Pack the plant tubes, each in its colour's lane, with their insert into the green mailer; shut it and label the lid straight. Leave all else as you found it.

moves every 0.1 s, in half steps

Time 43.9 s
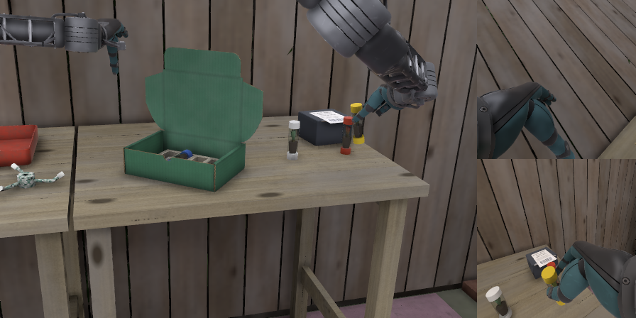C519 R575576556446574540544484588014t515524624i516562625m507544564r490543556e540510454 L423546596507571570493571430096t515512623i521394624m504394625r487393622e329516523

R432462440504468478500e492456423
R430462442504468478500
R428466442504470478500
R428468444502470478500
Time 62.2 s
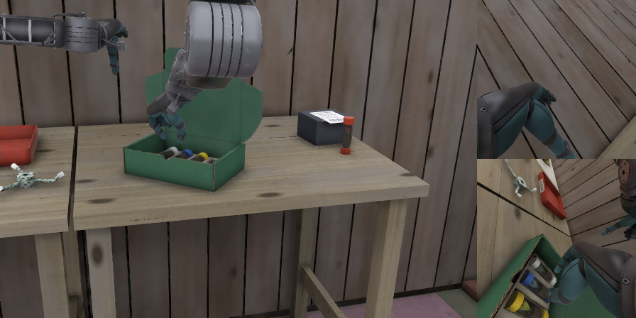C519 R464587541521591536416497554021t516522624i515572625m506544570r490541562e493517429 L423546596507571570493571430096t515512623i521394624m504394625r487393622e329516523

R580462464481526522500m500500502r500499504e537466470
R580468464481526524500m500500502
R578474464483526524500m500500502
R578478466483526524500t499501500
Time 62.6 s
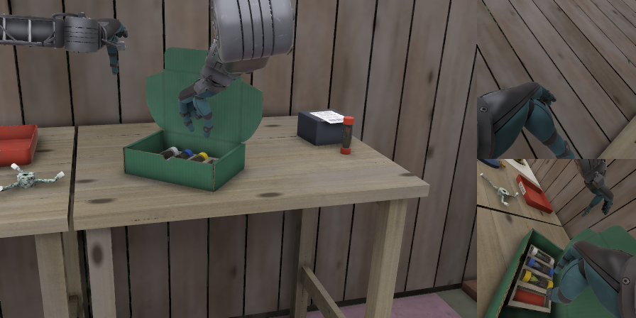C519 R481580533510597520429493570020t516522624i515571626m506544573r490540566e503509423 L423546596507571570493571430096t515512623i521394624m504394625r487393622e329516523

R576482468485526527500
R575484472487526529500e552456486
R577488476489526529500e543460489
R575492478491526529500e537464492
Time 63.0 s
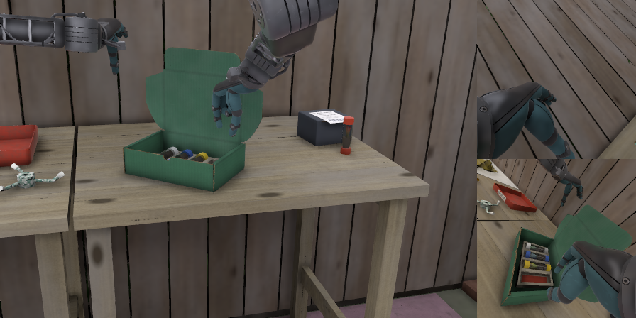C519 R496577527493599510445488583019t515523624i515571626m506544574r490540566e514500420 L423546596507571570493571430096t515512623i521394624m504394625r487393622e329516523

R574494484493526529500e527474495
R576498488495526530500
R575500496495528528500
R574502500497528528500
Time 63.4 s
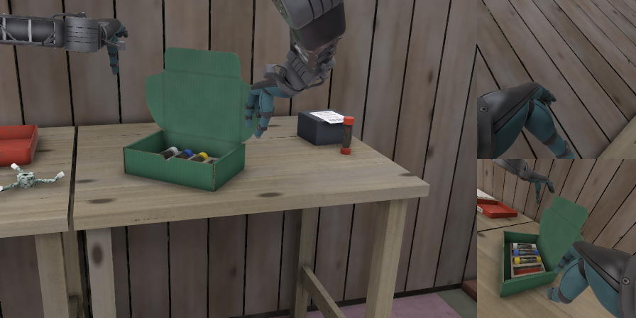C519 R511576524474596508466483592019t515523624i515571626m506544574r490540566e518496420 L423546596507571570493571430096t515512623i521394624m504394625r487393622e329516523

R574504506497528528500
R575506510499528528500
R577506516499530526500
R576508522499530526500
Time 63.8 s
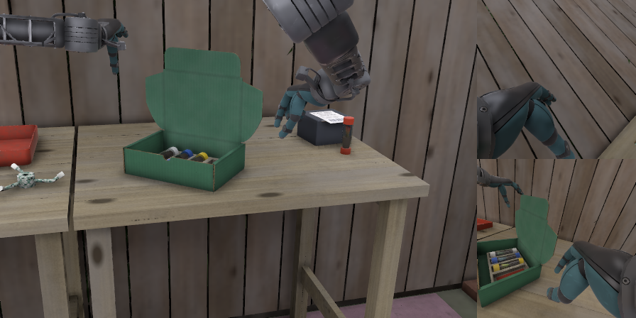C519 R525577526459590513486479597019t515523624i515571626m506544574r490540566e518502424 L423546596507571571493571430096t515512623i521394624m504394625r487393622e329516523

R575510528499530526500
R577512535499532524500
R578512541500532522500
R577512547500534522500
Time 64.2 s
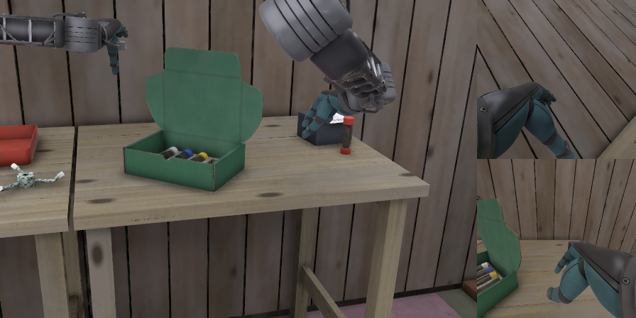C519 R542579534446580525516481597019t515523624i515571626m506544574r490540566e521510432 L423546596507571571493571430096t515512623i521394624m504394625r487393622e329516523

R579512555498534522500
R578514559498534520500e528526555
R581514565498534518500e530524560
R581514569498536518500e529524566
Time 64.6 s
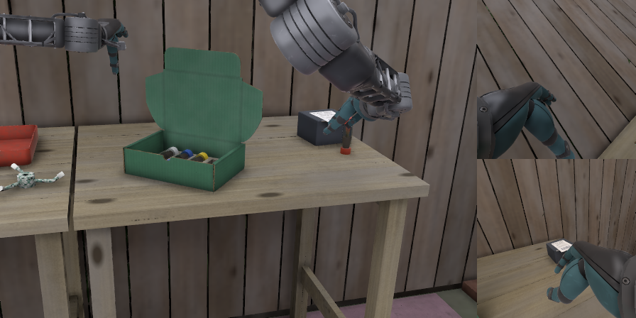C519 R559581547442572538541486590019t515523624i515571626m506544574r490540566e526516444 L423546596507571571493571430096t515512623i521394624m504394625r487393622e329516523

R580512577498536518500
R578512579496534518500
R572510578496532516500
R567510572495528511500
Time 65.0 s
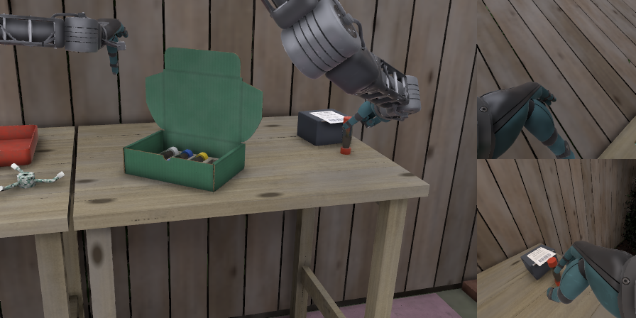C519 R575583564443565550563496577019t515523624i515571626m506544574r490540566e532520461 L423546596507571571493571430096t515512623i521394624m504394625r487393622e329516523

R548508556495522508500
R532504536498514504500
R514504516500508502500
hold
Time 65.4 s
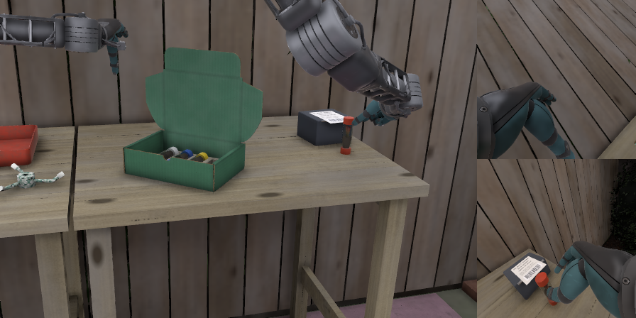C519 R583585573446564555572500570019t515523624i515571626m506544574r490540566e534521470 L423546596507571571493571430096t515512623i521394624m504394625r487393622e329516523

hold
hold
hold
hold
R495506506t500493501i499506500
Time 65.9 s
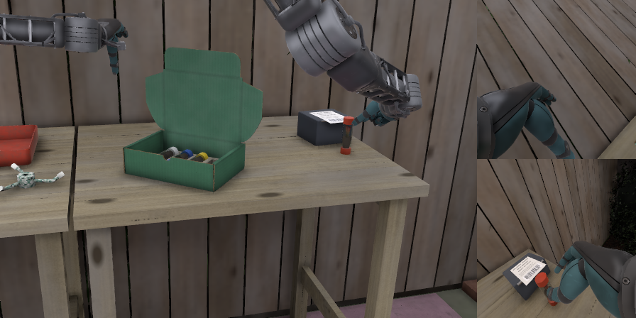C519 R583585573447564555572500569019t515523624i515571626m506544574r490540566e534521470 L423546596507571570493571430096t515512623i521394624m504394625r487393622e329516523

R491512511
R486518519t500494500
R484520520498500500500i500502500
R482522520
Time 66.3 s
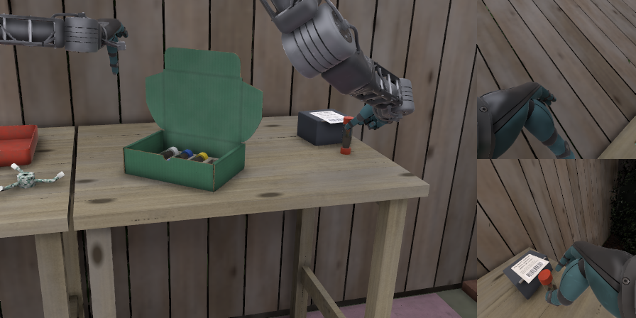C519 R580588577447564555572500569028t515517624i515577626m506544574r490540566e533522473 L423546596507571571493571430096t515512623i521394624m504394625r487393622e329516523

R482520518
R486516517
R491512511
R496508504
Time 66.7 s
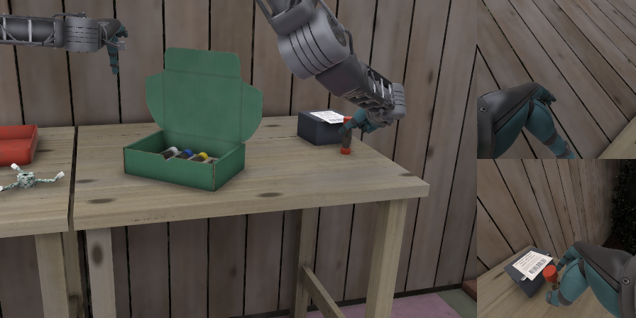C519 R577591580447564555572500569029t515516624i515577626m506544574r490540566e531524476 L423546596507571571493571430096t515512623i521394624m504394625r487393622e329516523

hold
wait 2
Rt500506500i500495500
hold
Ri500494500
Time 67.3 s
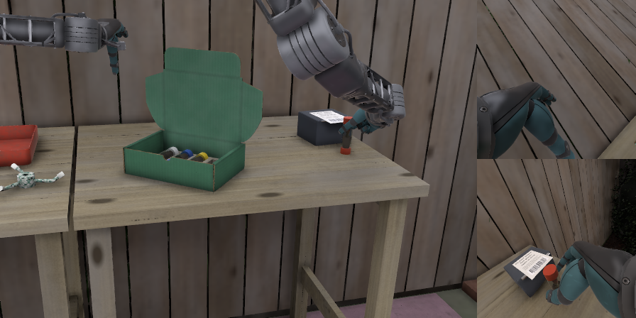C519 R577592580447564555572500569023t515520624i515574626m506544574r490540566e531524476 L423546596507571570493571430096t515512623i521394624m504394625r487393622e329516523

Rt500504500i500494500
Rt500504500i500494500
Ri500494500
Rt500504500i500494500
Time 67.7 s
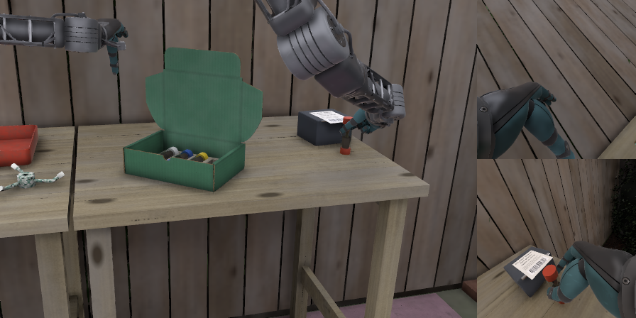C519 R577592580447564555572500569016t515525624i515568626m506544574r490540566e531524476 L423546596507571571493571430096t515512623i521394624m504394625r487393622e329516523

Rt500504500i500494500
Rt501500500i500498499
Rt501504499i501494498r500500499
Rt501509498i501491497m500500497r500500497
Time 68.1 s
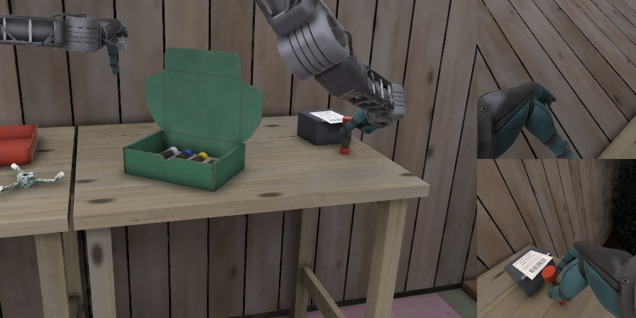C519 R577592580447564555572500569014t515525625i515565625m506544574r490540566e531524476 L423546596507571571493571430096t515512623i521394624m504394625r487393622e329516523

Rt500513497i501489497
R500496502m500500497r500500497
R500490502t501512497i502489497m500500497r500500497
R496482498500496498500m500500497
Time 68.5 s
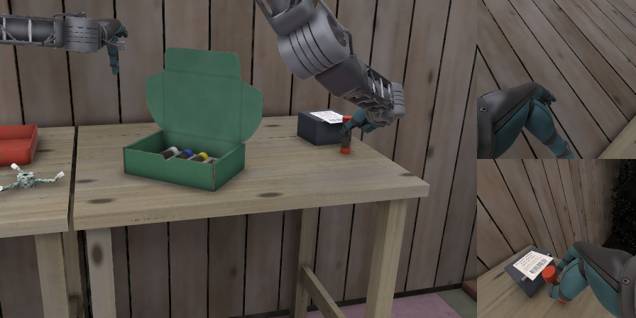C519 R577591580447564555572500569013t515526624i515564625m506544571r490540562e531524476 L423546596507571571493571430096t515512623i521394624m504394625r487393622e329516523

R491476491503492494500m500500497r500500497
R484472484503486490500
R475472475504480486500m500500497r500501497e505490456
R466470462504474482500e502488446
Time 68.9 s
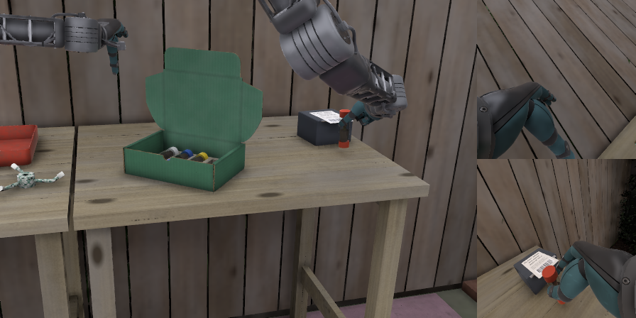C519 R574586578446566552567496574013t515526624i516564625m506544568r490540559e532522469 L423546596507571570493571430096t515512623i521394624m504394625r487393622e329516523

R459468449504470478500e495486439
R454464443505470476500m500500497r500501498e491480433
R452462438505470476500e490476428
R451460434504470478500e490472426
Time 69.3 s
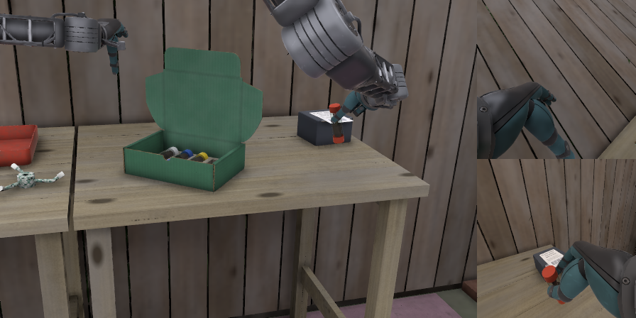C519 R564579565448575542545482587013t515526624i516564625m506544564r490542557e531518455 L423546596507571570493571430096t515512623i521394624m504394625r487393622e329516523

R449460432504468478500m500501499r500502499e490468426
R447460432505468476500e485464430
R447462434505470476500e483462432
R445464436505470476500
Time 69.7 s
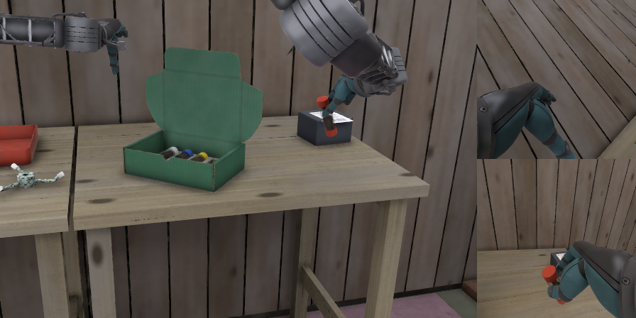C519 R554570550454582534521473594013t515526624i516564625m506545563r490544556e528511439 L423546596507571570493571430096t515512623i521394624m504394625r487393622e329516523

R442468439502470478500
R442470441503470476500
R440476445503470476500
R437480449505470476500
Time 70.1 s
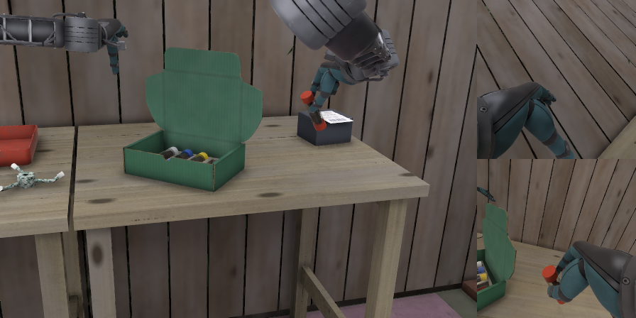C519 R544565538461588527499470595013t515526624i516564625m506545563r490544556e523503427 L423546596507571570493571430096t515512623i521394624m504394625r487393622e329516523

R439484455505472476500e472468461
R438488459503472476500
R435494465503470476500
R435500471505470476500
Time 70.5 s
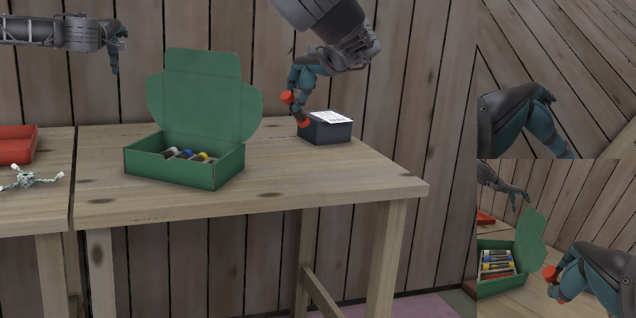C519 R531562529473593523473470592013t515526624i516564625m506545563r490544556e517497419 L423546596507571570493571430096t515512623i521394624m504394625r487393622e329516523

R432506475505472476500
R432510478505472474500
R431516484503470476500
R432522493503470476500
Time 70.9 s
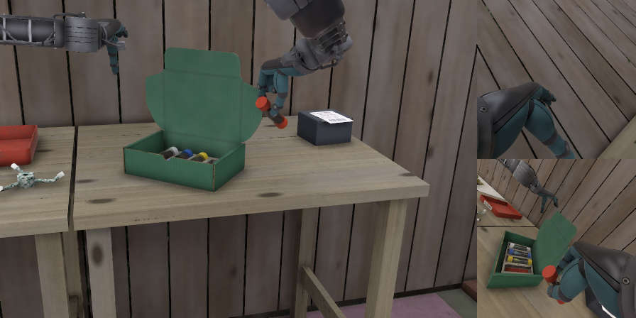C519 R515564523487597522447475581013t515526624i516564625m506545563r490544556e512493415 L423546596507571570493571430096t515512623i521394624m504394625r487393622e329516523

R432528499505472476500
R429534504505472474500
R429538508505472474500
R428544516505470476500
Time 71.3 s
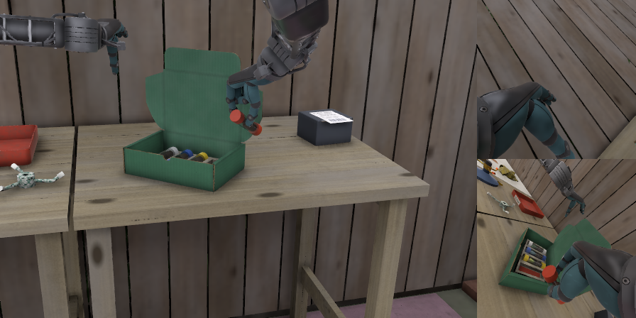C519 R503570523499597523429483569013t515526624i516564625m506545563r490544556e513494416 L423546596507571570493571430096t515512623i521394624m504394625r487393622e329516523

R427550520505470476500
R431554525505472476500
R437554527504476478500
R447546524504480482500e463550526
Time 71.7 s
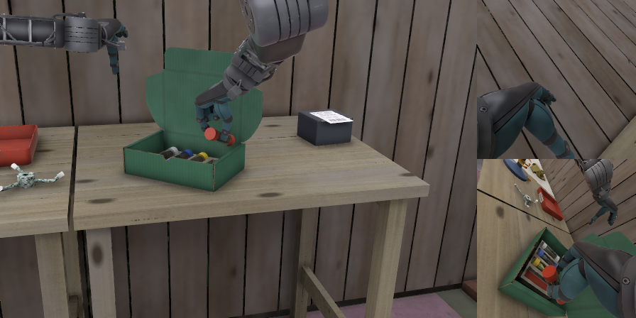C519 R487582528511595528414495550013t515526624i516564625m506545563r490544556e510505422 L423546596507571571493571430096t515512623i521394624m504394625r487393622e329516523

R464532518503486488500
R479518510501492494500
R494508503500496498500
R498502502
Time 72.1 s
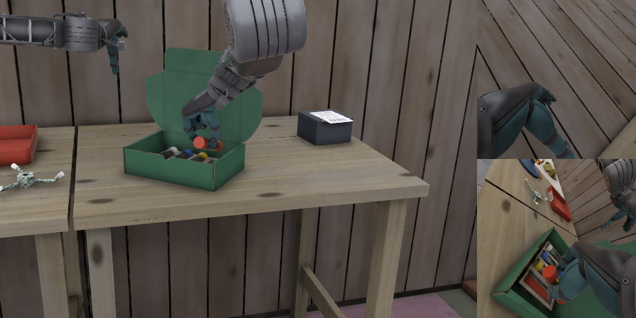C519 R482587531515594531410500544013t515526624i516564625m506545563r490544556e506510425 L423546596507571571493571430096t515512623i521394624m504394625r487393622e329516523

hold
hold
R500508500502502498500
R500516500504502496500
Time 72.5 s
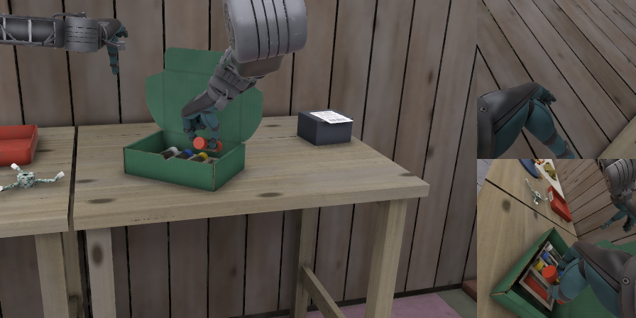C519 R482588531515594531410500544013t515526624i516564625m506545563r490544556e506510425 L423546596507571571493571430096t515512623i521394624m504394625r487393622e329516523

R496528500506502497500
R496534502509502495500
R498536502509502495500
R498534502509502495500
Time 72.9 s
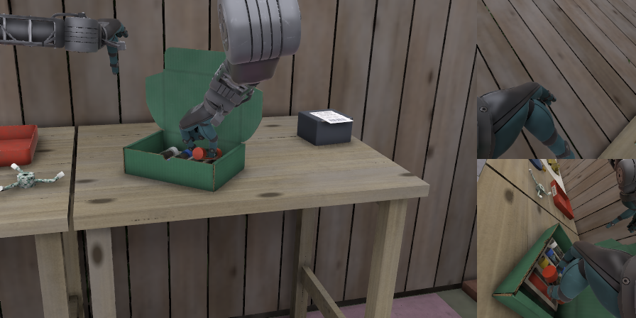C519 R481594531518591536411500545013t515526624i516564625m506545563r490544556e504511425 L423546596507571571493571430096t515512623i521394624m504394625r487393622e329516523

R500528502511502495500
R500522504511500495500e492504501
R502518502511500493500e494502499
R502514502511500493500
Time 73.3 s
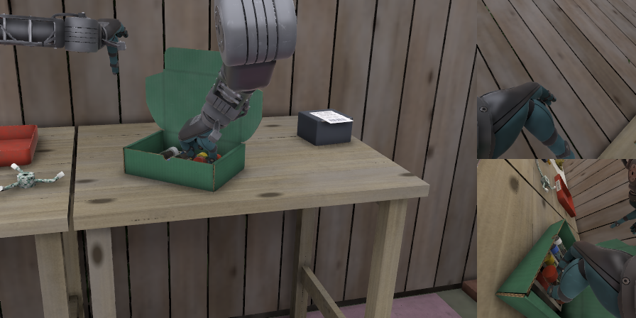C519 R481599532522588543411500546013t515526624i516564625m506545563r490544556e503512426 L423546596507571571493571430096t515512623i521394624m504394625r487393622e329516523

R500510498509500495500
R500506500
R500504500502500498500
hold
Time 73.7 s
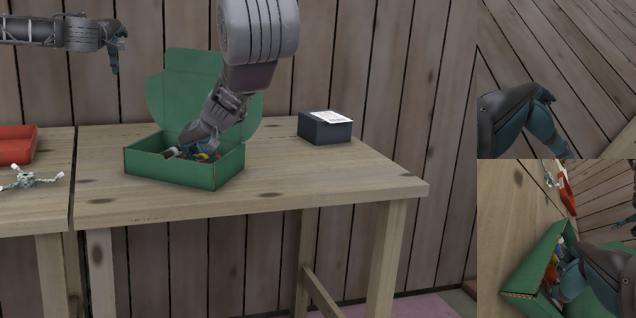C519 R481601532524585546411501546013t515526624i516564625m506545563r490544556e504512426 L423546596507571570493571430096t515512623i521394624m504394625r487393622e329516523

hold
hold
Rt501509498i500492498
Rt500503499i500497499
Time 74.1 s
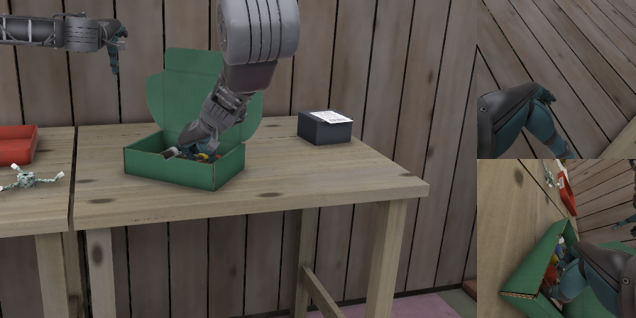C519 R481601532524585546411501546013t515526624i516564625m506545563r490544556e504512426 L423546596507571570493571430096t515512623i521394624m504394625r487393622e329516523

Rt500499500i500501500
Rt500497500i501503500
Rt500497500i500504500
Rt500497500i500503500
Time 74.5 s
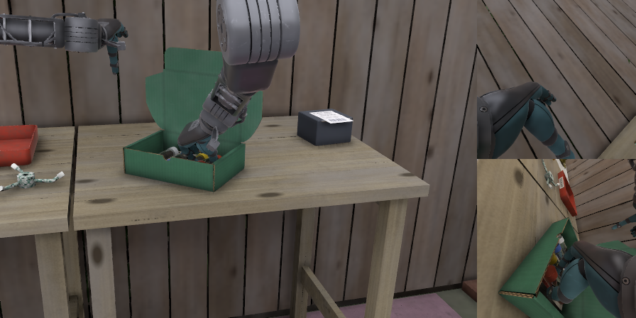C519 R481601532525585546411501546017t515524624i516567625m506545563r490544556e504512426 L423546596507571570493571430096t515512623i521394624m504394625r487393622e329516523

Rt500499500
hold
Rt500501500
R498494500
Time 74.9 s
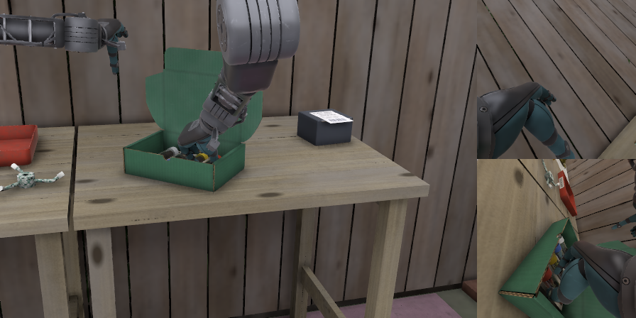C519 R481601532525585546411501546019t515523624i516568625m506545563r490544556e504512426 L423546596507571571493571430096t515512623i521394624m504394625r487393622e329516523

R500484500500500502500
R504468502500502504500i500502500m500499504r500498503
R510450503497502506500m500499507r500499505
R518432502495504513500m500498508r500499505e518474484
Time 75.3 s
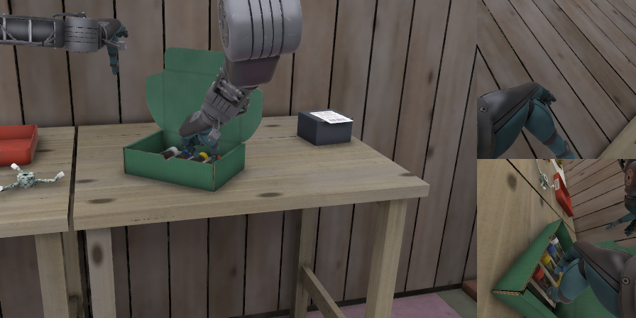C519 R482594533523586545412499547019t515523624i516570625m506544566r490542558e504509424 L423546596507571570493571430096t515512623i521394624m504394625r487393622e329516523

R532418501494508519500m500500506r500499506e538466484
R546410499493510527500m500500502r500499505e564454487
R555408498492510533500m500500502r500499504e583444493
R563410497492510537500m500500502r500499503e589434498
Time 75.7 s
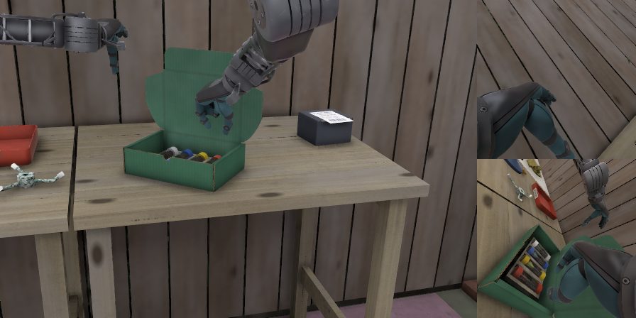C519 R490576532509591539416486553019t515523624i516570625m506543572r490541564e516500421 L423546596507571570493571430096t515512623i521394624m504394625r487393622e329516523

R567416495494508540500i499500500e575432496
R571424494498508538500e537448492
R577430492504506539500m500500501e499476488
R585436495510506539500
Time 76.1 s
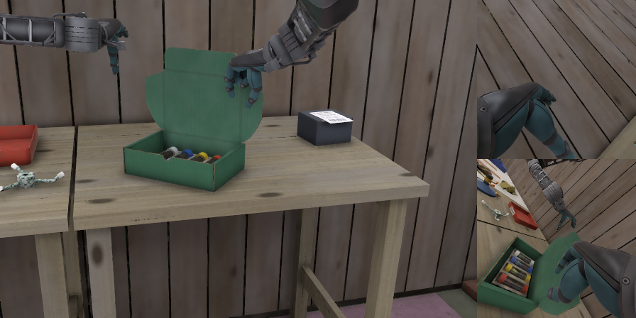C519 R504560531485592537426465557019t515523624i515571625m506543574r490540566e525489420 L423546596507571570493571430096t515512623i521394624m504394625r487393622e329516523

R591440500514506536500
R588446506517504532500
R580454509517504526500
R561468509514504520500
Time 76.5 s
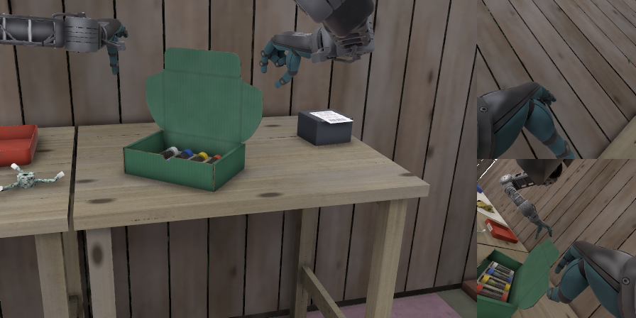C519 R521547533466581547439443554019t515523624i515571625m506543574r490540566e522495421 L423546596507571570493571430096t515512623i521394624m504394625r487393622e329516523

R542480507509504511500
R520490504504502504500e508504505
Re506498501
R500502500500500500500
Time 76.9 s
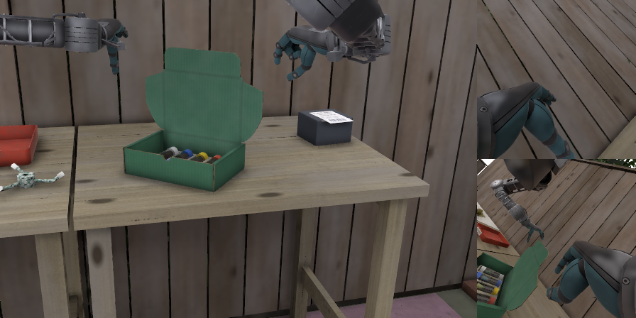C519 R526544534462578551443438553019t515523624i515571625m506543574r490540566e523497423 L423546596507571571493571430096t515512623i521394624m504394625r487393622e329516523

hold
hold
Rt500496501i500505501m500500504r500500501
Rt500485502i500517502m499504521r500498513
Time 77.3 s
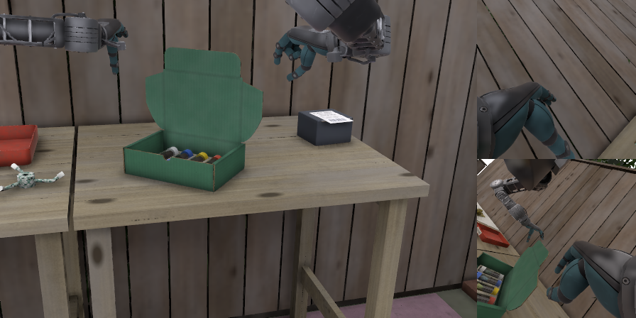C519 R526545534462577551443437553019t515523624i515571625m506543574r490540566e523497423 L423546596507571570493571430096t515512623i521394624m504394625r487393622e329516523

Rt500474501i503526501m497526543r499507537
Rt500470498i504525499m497548545r497544553
Rt500478497i506519497m499558530r498562543
Rt500488497m500536511r499554519
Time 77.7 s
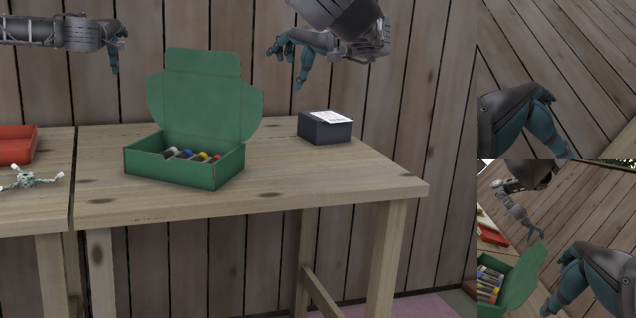C519 R526545534462577551443437553085t515493624i519601626m503585625r488574621e523497423 L423546596507571570493571430096t515512623i521394624m504394625r487393622e329516523

Rm501520501r500532501
Rm500508499r500514498
hold
hold
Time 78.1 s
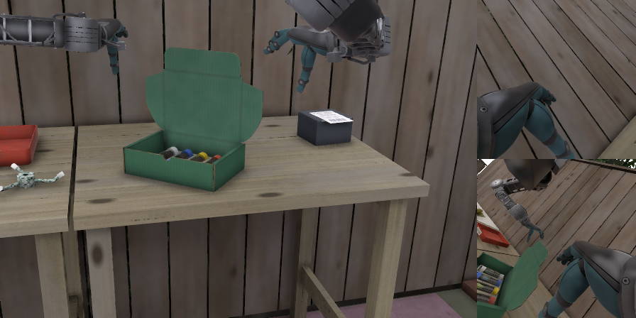C519 R526545534462577551443437553096t515488623i521604625m504606625r488606622e523497423 L423546596507571571493571430096t515512623i521394624m504394625r487393622e329516523

B497503498
B491509493
B482518486
B473526479
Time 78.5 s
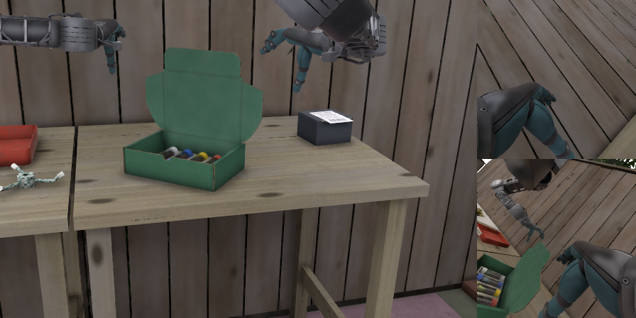C519 R524544532463578551443438554096t515488623i521604625m504606625r488607622e517497420 L422546595508571570492571430096t515512623i521394624m504394625r487393622e325516524

B466533474
B459539469
R498500500 B454542466
B450543464
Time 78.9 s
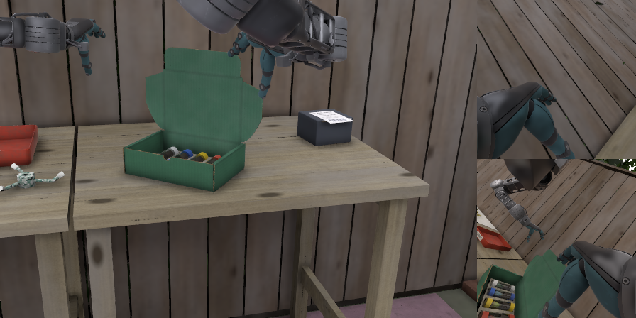C519 R502544516468577554449437559096t515488623i521604625m504606625r488607622e487497407 L406546589514571569486571431096t515512623i521394624m504394625r487393622e305516527

B449541464
B449539465
B452535467
B457529471
